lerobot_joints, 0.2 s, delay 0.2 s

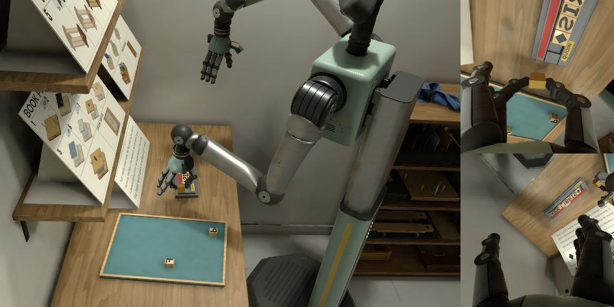R joints 128 3 -119 84 -68 40 79, 546 1 425, 0 0 -100, 0 100 0, 126, tips 0 -75 145, 23 74 147, 0 74 147, -23 74 147. L joints 6 6 2 103 19 -110 29, 484 309 88, 0 0 -100, -65 -76 1, 22, tips 0 21 144, 23 -79 145, 0 -19 146, -23 -84 143. Torso joints 839. Base. Camera -262 1307 1205, 38 -70 -61, -84 -54 9
{"right_j1.pos": 128.3, "right_j2.pos": 3.3, "right_j3.pos": -118.5, "right_j4.pos": 84.4, "right_j5.pos": -68.3, "right_j6.pos": 40.4, "right_j7.pos": 79.2, "right_grip.pos": 100, "right_thumb_x.pos": 0.0, "right_thumb_y.pos": -75.3, "right_thumb_z.pos": 145.1, "right_index_x.pos": 23.0, "right_index_y.pos": 73.6, "right_index_z.pos": 146.7, "right_middle_x.pos": 0.0, "right_middle_y.pos": 73.6, "right_middle_z.pos": 146.7, "right_ring_x.pos": -23.0, "right_ring_y.pos": 73.6, "right_ring_z.pos": 146.7, "left_j1.pos": 6.0, "left_j2.pos": 6.5, "left_j3.pos": 2.1, "left_j4.pos": 102.8, "left_j5.pos": 18.7, "left_j6.pos": -110.1, "left_j7.pos": 29.4, "left_grip.pos": 17, "left_thumb_x.pos": 0.0, "left_thumb_y.pos": 20.9, "left_thumb_z.pos": 144.1, "left_index_x.pos": 23.0, "left_index_y.pos": -78.5, "left_index_z.pos": 145.0, "left_middle_x.pos": 0.0, "left_middle_y.pos": -18.7, "left_middle_z.pos": 145.6, "left_ring_x.pos": -23.0, "left_ring_y.pos": -84.4, "left_ring_z.pos": 142.9, "t1.pos": 839.0, "forward.pos": 0.0, "left.pos": 0.0, "turn_left.pos": 0.0}

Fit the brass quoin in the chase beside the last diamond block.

{"right_j1.pos": 128.3, "right_j2.pos": 3.3, "right_j3.pos": -118.5, "right_j4.pos": 84.5, "right_j5.pos": -68.3, "right_j6.pos": 40.4, "right_j7.pos": 79.2, "right_grip.pos": 100, "right_thumb_x.pos": 0.0, "right_thumb_y.pos": -75.3, "right_thumb_z.pos": 145.1, "right_index_x.pos": 23.0, "right_index_y.pos": 73.6, "right_index_z.pos": 146.8, "right_middle_x.pos": 0.0, "right_middle_y.pos": 73.6, "right_middle_z.pos": 146.8, "right_ring_x.pos": -23.0, "right_ring_y.pos": 73.6, "right_ring_z.pos": 146.8, "left_j1.pos": 7.6, "left_j2.pos": 4.4, "left_j3.pos": -3.6, "left_j4.pos": 101.2, "left_j5.pos": 15.7, "left_j6.pos": -109.1, "left_j7.pos": 27.6, "left_grip.pos": 5, "left_thumb_x.pos": 0.0, "left_thumb_y.pos": 3.9, "left_thumb_z.pos": 137.2, "left_index_x.pos": 23.0, "left_index_y.pos": -77.9, "left_index_z.pos": 144.6, "left_middle_x.pos": 0.0, "left_middle_y.pos": 7.4, "left_middle_z.pos": 133.6, "left_ring_x.pos": -23.0, "left_ring_y.pos": -88.7, "left_ring_z.pos": 139.9, "t1.pos": 839.0, "forward.pos": 0.0, "left.pos": 0.0, "turn_left.pos": 0.0}
